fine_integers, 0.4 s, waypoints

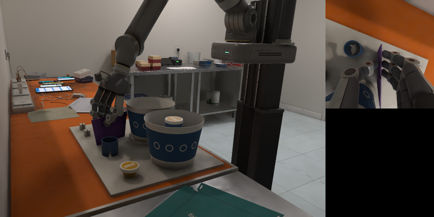R 695 179 101, 35 12 -93, 51 -86 8, 6, tips 0 -16 176, 30 14 177, 0 14 178, -30 13 178. Base. Camera 759 1104 398, -28 -92 -27, -96 29 3
69492,17876,10053,-29537,-8341,-5877,629,0,-1587,17563,3034,1355,17746,0,1372,17770,-3034,1323,17786,0,0,0

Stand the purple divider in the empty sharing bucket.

69473,17920,10009,-29540,-8346,-5871,0,0,-1257,17569,3034,749,17755,0,779,17774,-3034,907,17801,-15,0,-2
